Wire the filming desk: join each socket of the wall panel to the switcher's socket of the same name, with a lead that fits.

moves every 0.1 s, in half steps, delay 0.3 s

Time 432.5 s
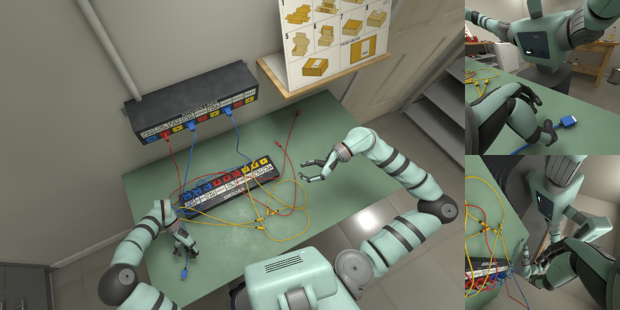C563 R555684329416550523474500403023t512521605i518557605m503557605e646675293 L448736267488571431402500518019t513483591i514439591m505464562e425664245

L482498490 B499491500
L482498490 B499491500
L485498490 B500492500
L488498493 B500493500
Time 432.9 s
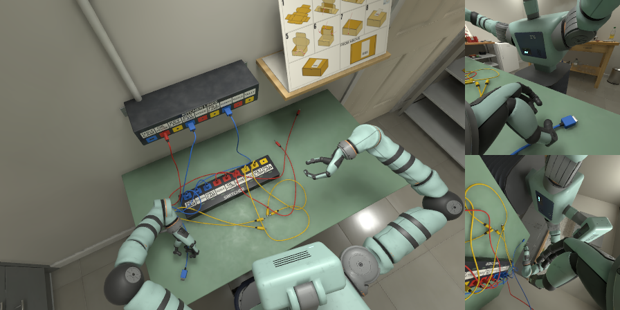C563 R559684332416550522474500403023t512521605i518557605m503557605e651675295 L448736267488571430402500518019t513483591i514439591m505464562e428663245

L490498494 B500494500
L490498494 B500495500
L492498494 B500496500
L494498495 B500496500
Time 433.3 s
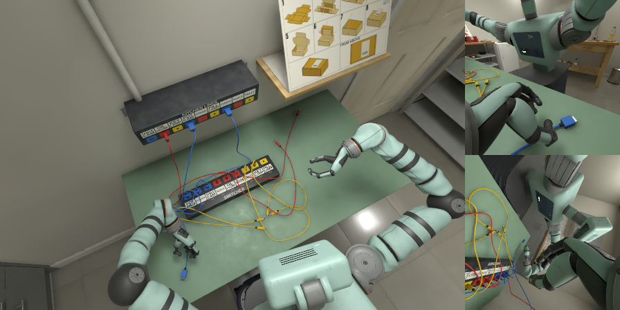C563 R562684333416550522474500403023t512521605i518557605m503557605e654676296 L448736267488571430402500518019t513483591i514439591m505464562e430664245

L494496495
B500499500
L498498496
hold
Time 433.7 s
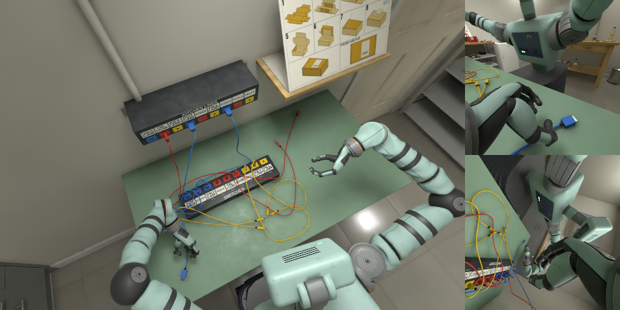C563 R564684334416550522474500403023t512521605i518557605m503557605e655676297 L448736267488571431402500518019t513483591i514439591m505464562e431664245

hold
hold
L499504489
L497512479e485516490
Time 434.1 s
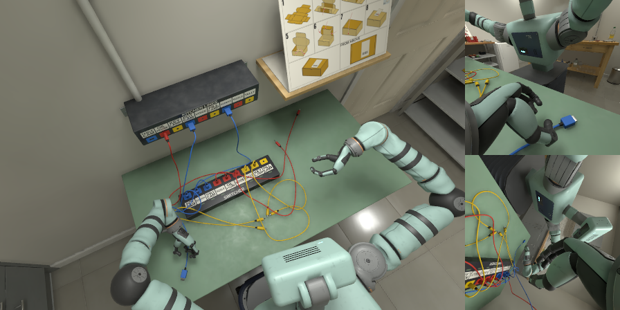C563 R564684334416550522474500403023t512521605i518557605m503557605e655676297 L448736267488571431402500518019t513483591i514439591m505464562e431663245

L494524466e471528476
L492532457e466536469
L492536454e467538467
L494534461500502500500e469542469
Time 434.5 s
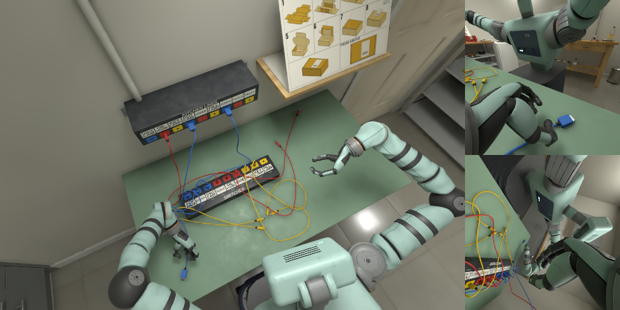C563 R564684334416550522474500403023t512521605i518557605m503557605e655675297 L447739263487571430402500518019t513483591i514439591m505464562e428666242

L495528472e477536478
L497526479e483534489
L499518489e490524497
L501510496e496516502
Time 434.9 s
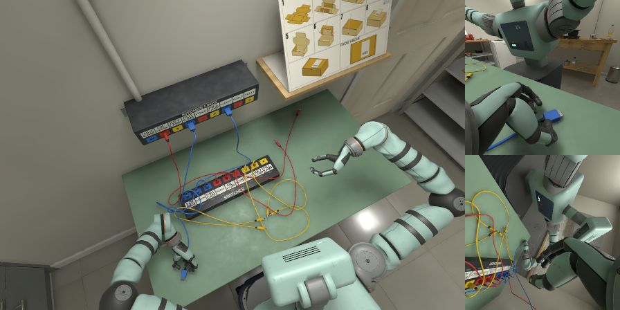C563 R564684334416550522474500403023t512521605i518557605m503557605e655675297 L446747255487571431402500519019t513483591i514439591m505464562e421674234

hold
L500500497
hold
hold
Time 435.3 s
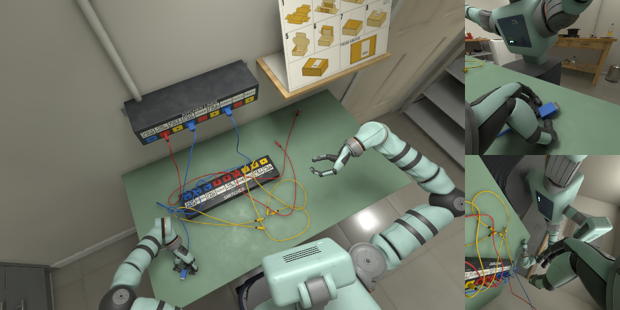C563 R564684334416550522474500403023t512521605i518557605m503557605e655676297 L446750254487571431402500519019t514483591i514439591m505464562e419678233

Lt500497499i500503500
Lt500495500i500505501
Li500505500
Lt500496500i500505500
Lt500499500i501505500
Lt499503500i500505500
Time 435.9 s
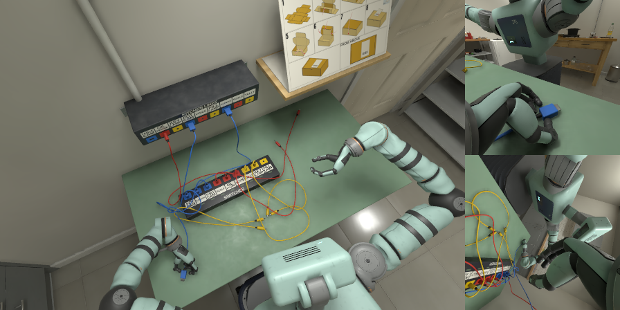C563 R564684334416550522474500403023t512521605i518557605m503557605e655676297 L445750253487571431402500519015t514480590i514442591m505464562e419678233

Li501505500
Li500505500
L500498497i500505500
Lt499500500i500501500
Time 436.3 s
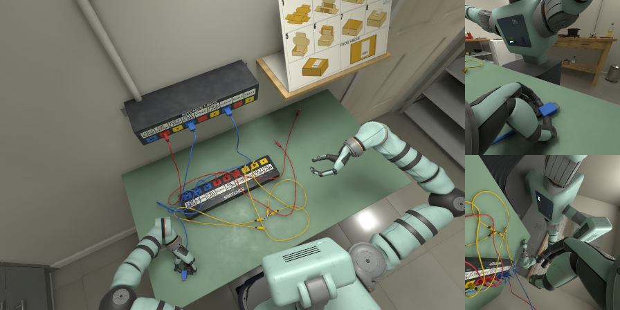C563 R564684334416550522474500403023t512521605i518557605m503557605e655676297 L445750253487571431402500519011t515479591i515447592m505464562e419678233

Lt501489497i502508495m500500499
Lt502479491i504516488m500500497
Lt502478490i504517487
Lt501482493i503516490m500500497
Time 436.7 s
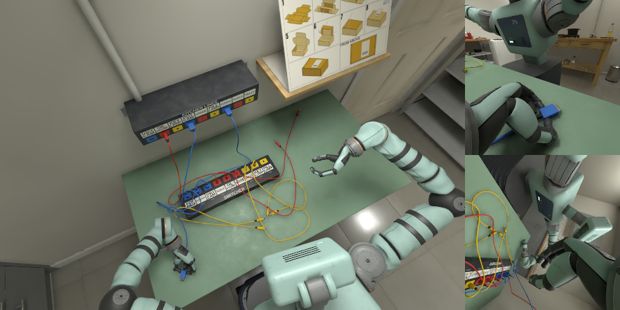C563 R564684334416550522474500403023t512521605i518557605m503557605e655676297 L445750253487571431402500519012t514481590i515450592m505464562e419678233

Lt501486494i503515492m500500497
Lt501486493
Lt501483491i504518489m500500497
Lt502480489i505520486
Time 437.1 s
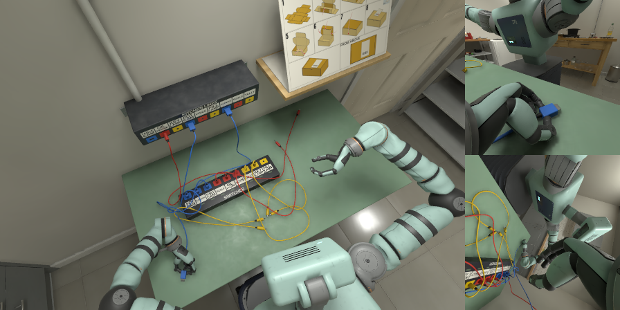C563 R564684334416550522474500403023t512521605i518557605m503557605e655676297 L445750253487571431402500519008t515477591i515449592m505464559e419678233

Lt502478487i505522484m500500497
Lt503476485i506524481
Lt503474483i507526479m500500498
Li506526479m500499498
hold
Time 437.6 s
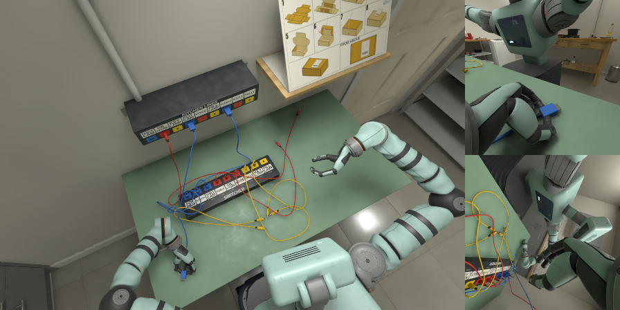C563 R564684334416550522474500403023t512521605i518557605m503557605e655676297 L445750253487571431402500519008t515477591i515449593m505464555e419678233

L500498497
hold
hold
hold
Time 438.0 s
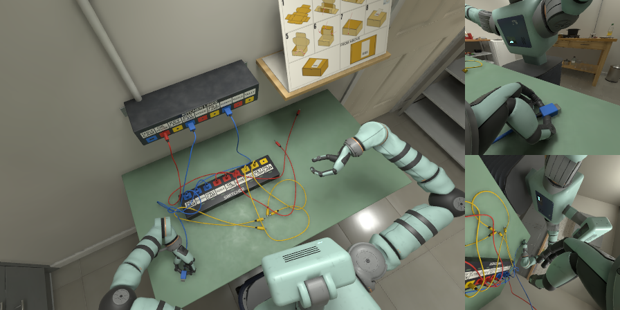C563 R564684334416550522474500403023t512521605i518557605m503557605e655676297 L445750253487571431402500519008t515476592i515449593m505463553e419678233

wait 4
Lt503475484i506526479
Lt501487494i503515492
Lt500501500i500501500
L500498497i500499500
Lt500502500i500498500
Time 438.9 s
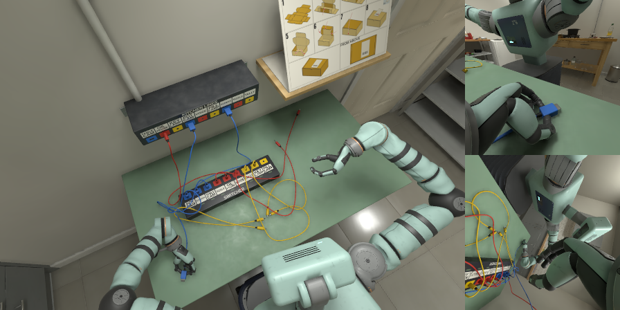C563 R564684334416550522474500403023t512521605i518557605m503557605e655676297 L445750253487571431402500519008t515476592i515449593m505463553e419678233

Lt500502500i500497500
Lt500504500i500496500
Lt499507499i499491499m500501504
Lt499505499i499491498m500500505
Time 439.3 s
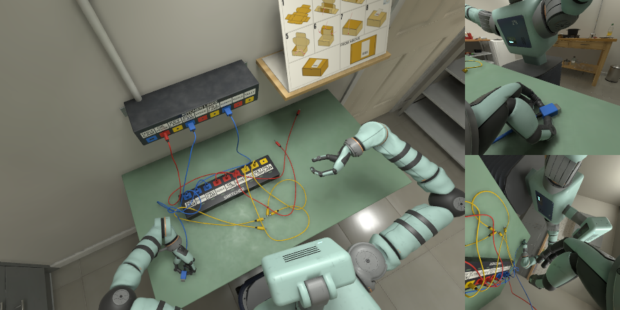C563 R564684334416550522474500403023t512521605i518557605m503557605e655676297 L445750253487571431402500519011t515478592i515447593m505463553e419678233

Lt499501499i499492498m500500506
Lt500498499i500497498m500500505
Li500502500m500500504
Lt500498500m500500503
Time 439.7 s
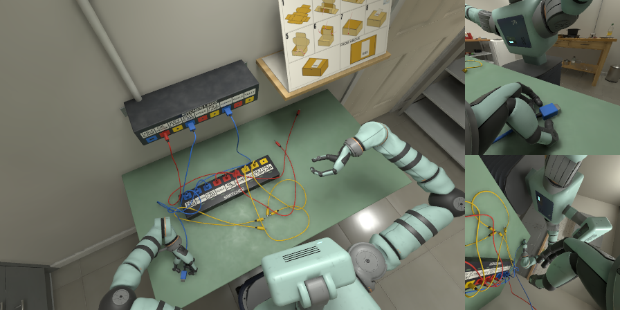C563 R564684334416550522474500403023t512521605i518557605m503557605e655676297 L445750253487571431402500519021t514484591i514438591m505463557e419678233

L500498497500498500500m500500502
L501500496500496500500
L501500493500492500500i500501500e491512489
L498498490500488500500m500500501e487514481
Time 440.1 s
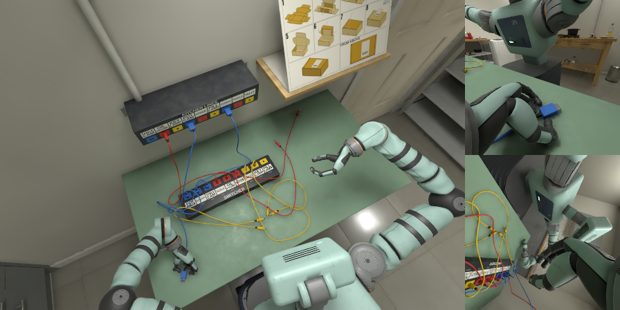C563 R564684334416550522474500403023t512521605i518557605m503557605e655676297 L445750253487571430402500518017t514481591i514439591m505463561e419678233

L496498492500488500500t499499499i500503499e490510484
L498498493502490501500t500496498i501506498m500500498
L500498494t500501500i500499500m500500501
Lm500500501
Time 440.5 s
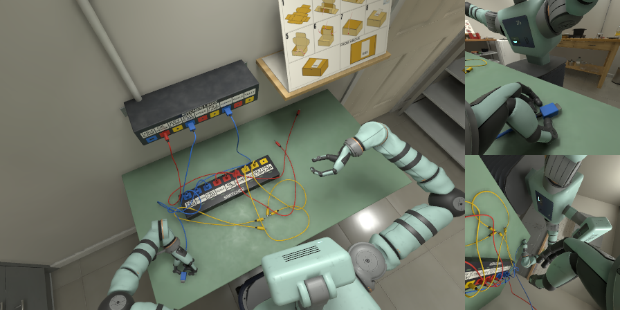C563 R564684334416550522474500403023t512521605i518557605m503557605e655676297 L445750252493571430401500511016t514481591i514441591m505463562e418680228

Lm500500501
Li500499501
hold
L500494497
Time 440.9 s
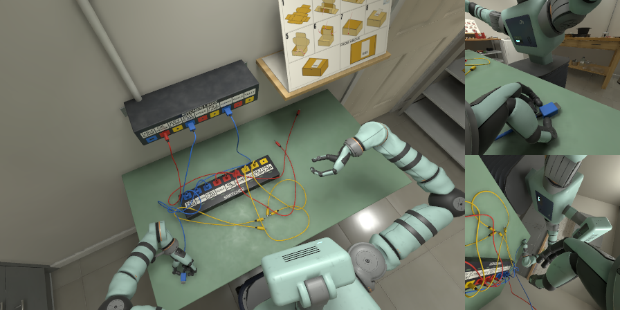C563 R564684334416550522474500403023t512521605i518557605m503557605e655676297 L445750252494571430400500508016t514481590i514440591m505463562e417680227

L500490497500498500500
L500490494503494500500
L500494487506488500500
L500500487504488498500
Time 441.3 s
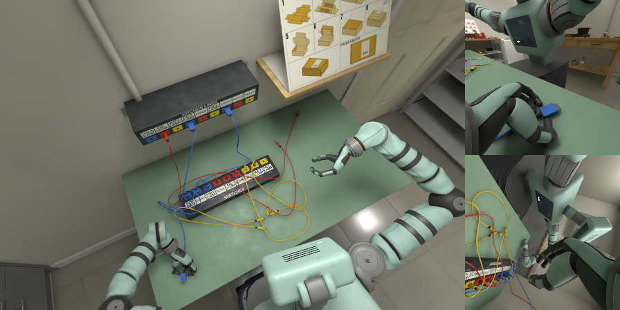C563 R564684334416550522474500403023t512521605i518557605m503557605e655676297 L445749252494571430400500508017t514481591i514440592m505463562e417679227

L501504493
L501504498
L500502500
Lm500500501
